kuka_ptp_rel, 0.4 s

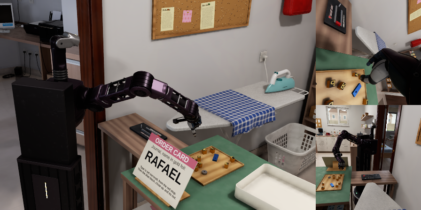R joints 38 132 -88 93 7 34 67, 188 -615 997, 12 -27 -96, 98 20 6, 19, tips 13 17 104, 13 61 106, 5 36 63, -9 34 56, -18 33 50. Torso joints 649. Base. Camera -1348 -766 1805, 89 20 -40, 23 -97 3

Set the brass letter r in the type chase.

PTP_REL {A1 1.83, A2 -6.20, A3 -5.83, A4 -9.50, A5 0.00, A6 4.19, A7 -1.98}
GRIP(19.5)
